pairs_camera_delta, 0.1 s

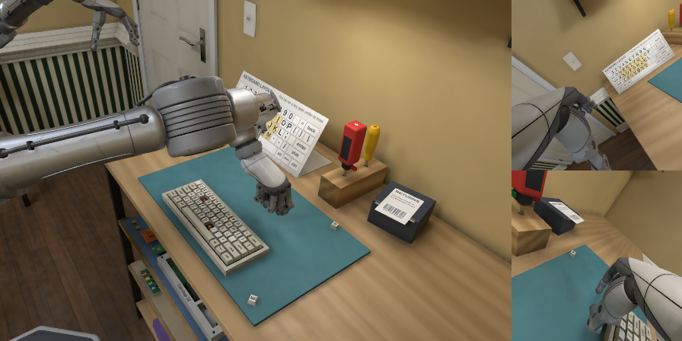R 39 95 940, -2 84 55, 73 39 -56, 12, tips 16 31 122, 18 71 124, 7 47 80, -11 44 71. L -415 -374 1146, -5 81 58, -80 32 -51, 104, tips 9 10 133, 25 -112 135, 7 -113 135, -11 -113 131. Base. Camera 675, 5 -81 -58

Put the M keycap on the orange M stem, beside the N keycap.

R: position x=+62 y=+10 z=+3 rotation rx=+0.8 ry=-4.3 rz=-4.2 grip=-1 thumb thumb_x=+0 thumb_y=+0 thumb_z=+0 index index_x=+0 index_y=-1 index_z=+0 middle middle_x=+0 middle_y=+0 middle_z=+0 ring ring_x=+0 ring_y=+0 ring_z=+0 | L: position x=+0 y=+0 z=+0 rotation rx=-0.1 ry=+0.0 rz=+0.0 | base forward=+0 left=+0 turn_left=+0.0
